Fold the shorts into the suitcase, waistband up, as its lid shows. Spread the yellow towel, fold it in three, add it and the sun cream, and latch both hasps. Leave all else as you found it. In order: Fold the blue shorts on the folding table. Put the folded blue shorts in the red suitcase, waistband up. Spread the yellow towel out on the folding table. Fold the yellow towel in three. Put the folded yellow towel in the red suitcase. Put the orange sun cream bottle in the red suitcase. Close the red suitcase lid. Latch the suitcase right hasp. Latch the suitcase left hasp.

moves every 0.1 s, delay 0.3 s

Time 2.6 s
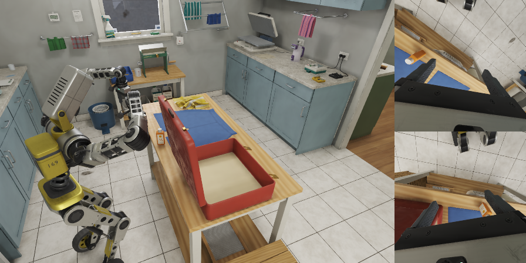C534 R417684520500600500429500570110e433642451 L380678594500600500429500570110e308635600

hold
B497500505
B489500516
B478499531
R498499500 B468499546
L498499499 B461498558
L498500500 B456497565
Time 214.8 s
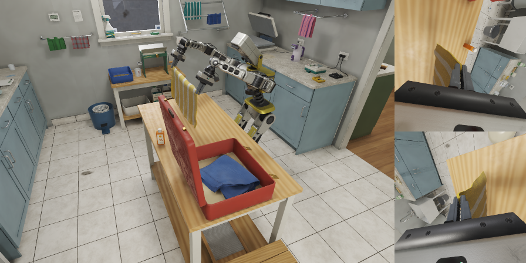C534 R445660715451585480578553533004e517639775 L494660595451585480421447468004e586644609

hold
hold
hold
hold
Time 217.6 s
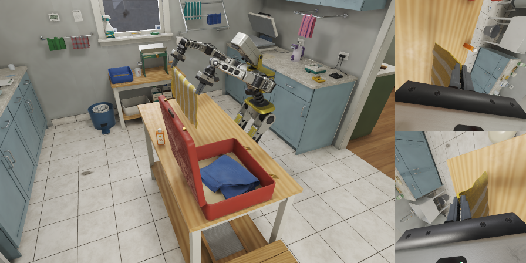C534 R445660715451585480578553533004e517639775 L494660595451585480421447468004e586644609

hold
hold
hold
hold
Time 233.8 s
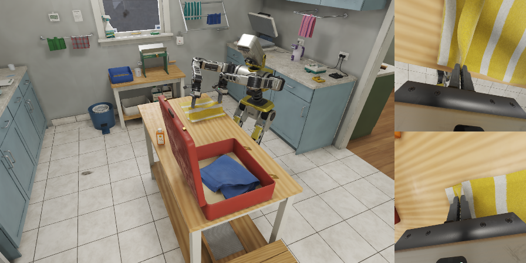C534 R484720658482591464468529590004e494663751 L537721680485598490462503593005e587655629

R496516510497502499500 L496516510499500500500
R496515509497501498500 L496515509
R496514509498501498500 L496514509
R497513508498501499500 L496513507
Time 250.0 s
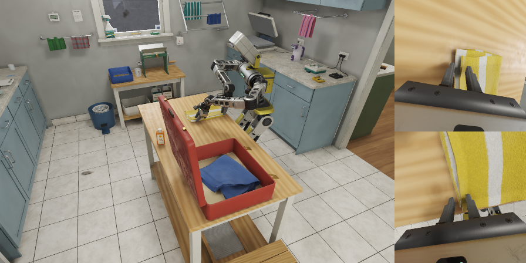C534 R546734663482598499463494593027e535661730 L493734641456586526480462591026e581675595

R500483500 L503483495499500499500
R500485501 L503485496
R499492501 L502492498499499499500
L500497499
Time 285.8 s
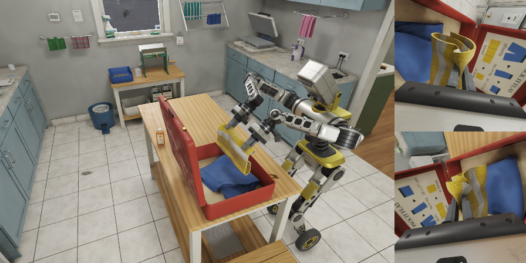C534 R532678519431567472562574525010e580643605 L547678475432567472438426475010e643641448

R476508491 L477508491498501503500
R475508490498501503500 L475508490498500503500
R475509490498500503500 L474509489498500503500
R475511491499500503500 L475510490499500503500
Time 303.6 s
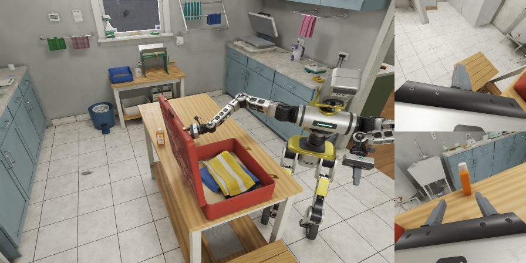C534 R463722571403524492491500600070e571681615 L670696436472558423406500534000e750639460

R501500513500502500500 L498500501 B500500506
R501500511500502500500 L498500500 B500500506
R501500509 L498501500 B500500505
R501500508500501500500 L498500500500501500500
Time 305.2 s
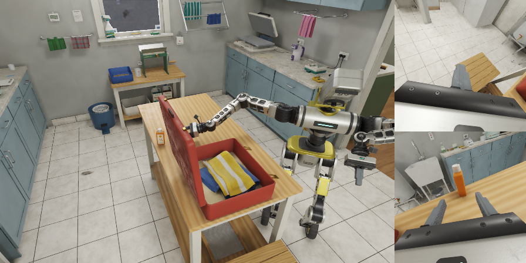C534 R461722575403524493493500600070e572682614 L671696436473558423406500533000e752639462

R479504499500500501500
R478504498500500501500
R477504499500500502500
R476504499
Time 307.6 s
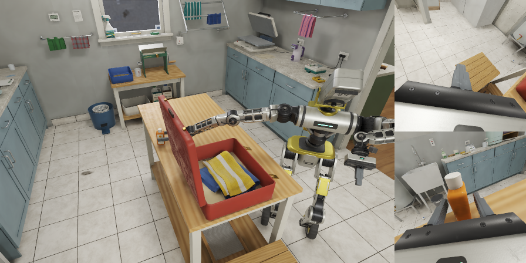C534 R430727573402517493493500600061e550689569 L671696436473558423406500533000e752639462

hold
R500500500500500500497
R500500499
R500500500500500500497
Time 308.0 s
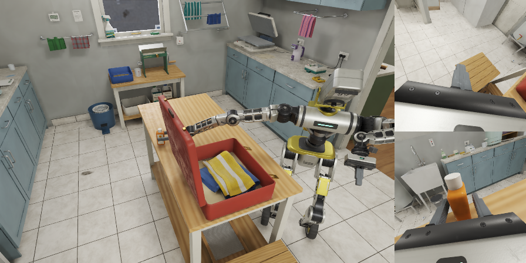C534 R430726573402517494494500600055e549688569 L671696436473558423405500533000e752639462

hold
R500500500500500500497
hold
R500500500500500500497
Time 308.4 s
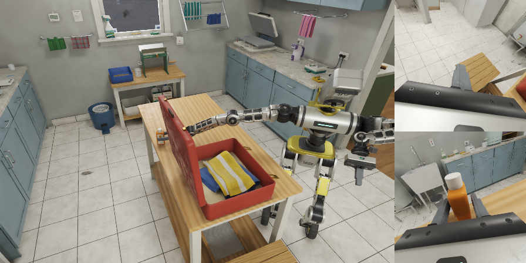C534 R430727573402517494494500600049e549688569 L671696436473558423405500533000e752639462

hold
R500500500500500500497
hold
R500500500500500500497
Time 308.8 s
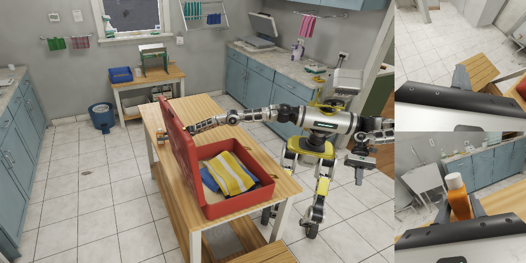C534 R430727573402517494494500600043e549688569 L671696436473558423406500533000e752639462

hold
R500500500500500500497
hold
R500500500500500500497
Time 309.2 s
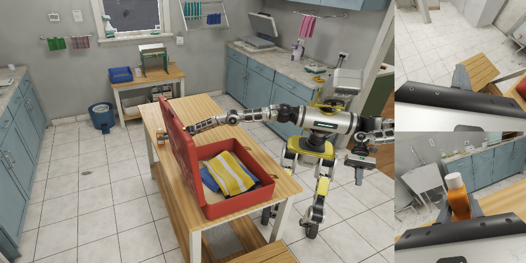C534 R430727573402517494494500600037e549688569 L671696436473558423406500533000e752639462

hold
R500500500500500500497
hold
hold
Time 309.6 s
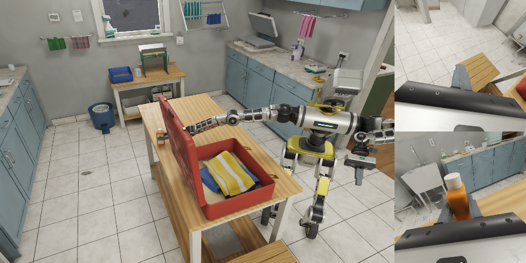C534 R430726573402517494494500600031e549688569 L671696436473558423406500533000e752639462

hold
R502495502
R505492502
R508490502
R509490500
R511488500
R512487499e512493537
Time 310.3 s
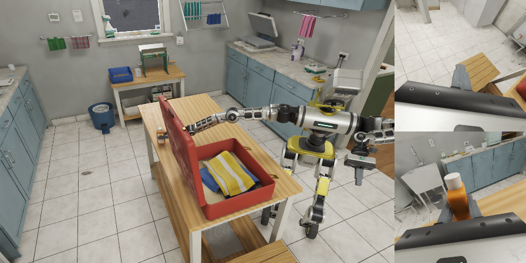C534 R431724574402517494494500600031e550681576 L671696436473558423405500533000e752639462

R514485499e512491531
R516483499500500500500
R519481498497501497500
R523480497494502494500
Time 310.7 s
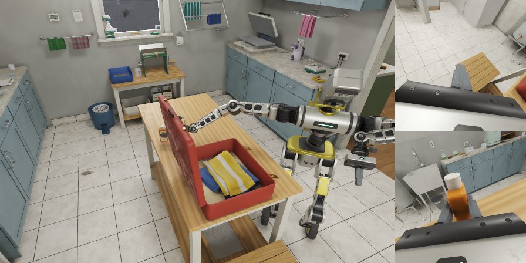C534 R435720574402517494494501600031e553678587 L671696436473558423405500533000e751638462

R528478496493503493500
R532478493492504493500
R535478491492504492500
R536479489491504492500
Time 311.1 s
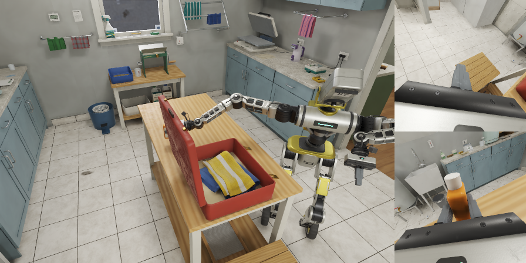C534 R445711573403523496497507600031e562670603 L671696436473558423405500533000e751638462

R535481486491504492500
R533484482491504491500
R531487478490505491500
R529489474490505491500e503496501
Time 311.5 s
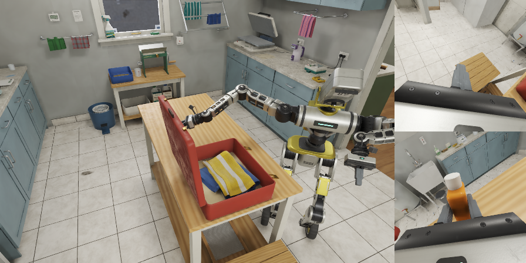C534 R461702569406534498505520598031e570660610 L671696436473558423405500533000e751638462

R529491469490505491500e498500497
R530492464490505491500e494504495
R530493460490505491500
R528493457489505491500
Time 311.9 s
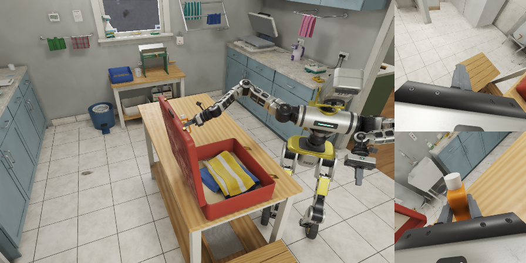C534 R475696558412547499515532593031e571657611 L671696436473558423405500533000e751639462

R525495456489505491500
R523497456490505490500
R520500455490505490500
R518502454490505491500
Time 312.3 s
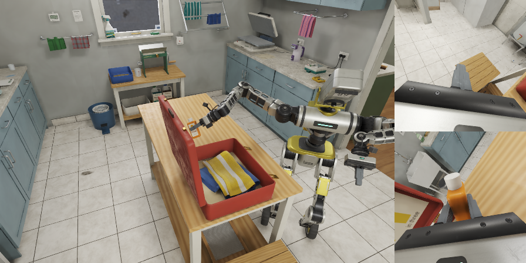C534 R488692540419558497528543586031e565660605 L671696436473558423405500533000e752639462

R517503453490505491500
R517504453490505491500
R516505453490504491500
R516505454490504491500
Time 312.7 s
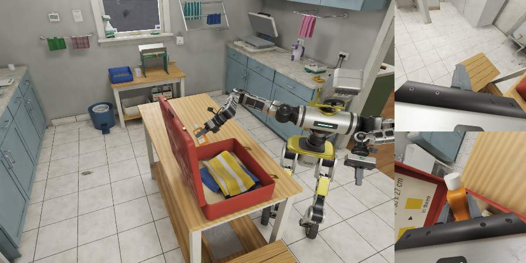C534 R497693520428569493541551576031e555668591 L671696436473558423405500533000e751639462

R515506456490505492500
R514507459490505492500
R512507463490504492500e497510471
R510507466490504492500e498505474
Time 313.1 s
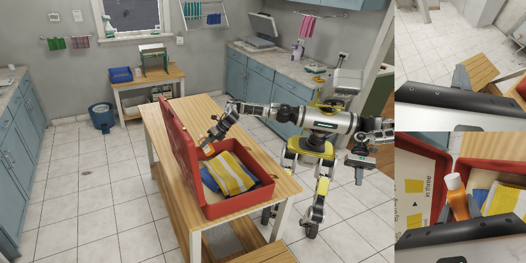C534 R504695500438577487554555564031e549678572 L671696436473558423405500533000e751639462

R508509469491504491500
R507509471491504492500
R507510473491504492500
R505511475491504492500
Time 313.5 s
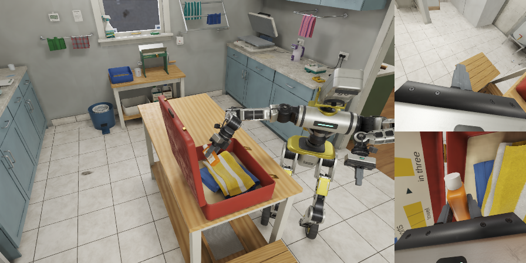C534 R509698485446581480564556553031e548681563 L671696436473558423405500533000e751639462

R503512476492504493500
R503513478492503494500
R502513480493503495500
R501513482495502496500
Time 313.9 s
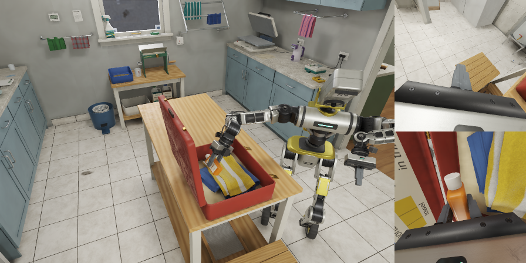C534 R512703472456585471575553540031e549684552 L671696436473558423405500533000e752639462

R501513483
R500513485
R500512486500500500500
R499511488
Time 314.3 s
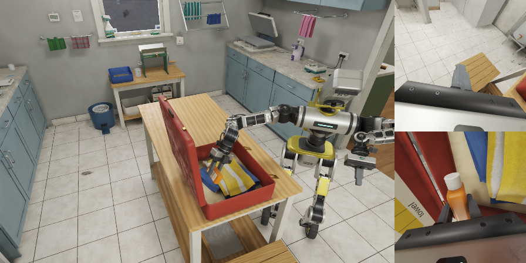C534 R513709463461585465580550533031e550687547 L671696436473558423405500533000e752639462

R499510490
R499509491
R499505495
hold
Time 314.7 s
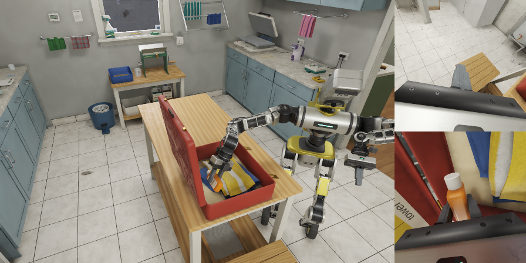C534 R512715457461585465580550533031e551689543 L671696436473558423405500533000e752639462

hold
hold
R500500500
Re499495502
Re498491504
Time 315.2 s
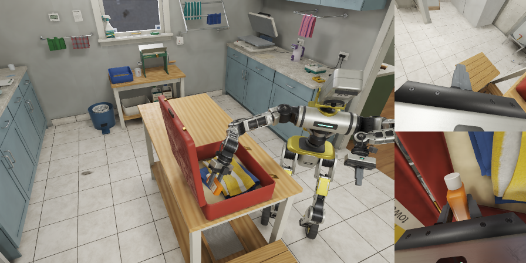C534 R512717455461585465580550533031e551690541 L671696436473558423406500533000e752639462

Re497487505
Re496483504
Re497485504
Re498487504
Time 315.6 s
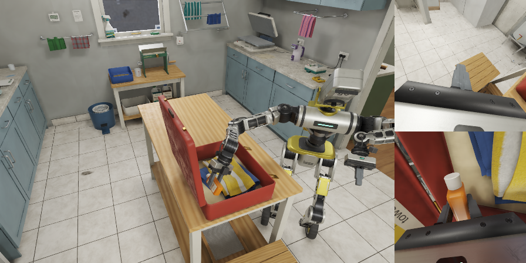C534 R512717455461585465580550533031e551686543 L671696436473558423406500533000e751638462

Re498484504
Re498483502
Re499486502
Re500487501 Le499499500
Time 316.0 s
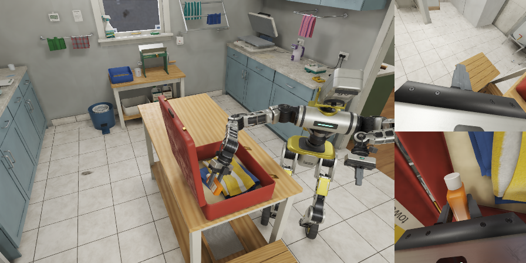C534 R512717455461585465580550533031e549680544 L671696436473558423406500533000e752639462

Re500486501 Le500501500
Re500487500
Re501485501
Re501485499
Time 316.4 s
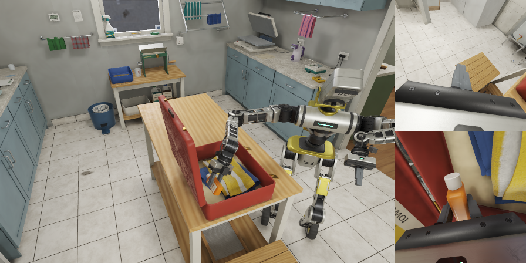C534 R512717455461585465580550533031e549673545 L671696436473558423406500533000e751638462

hold
hold
hold
hold
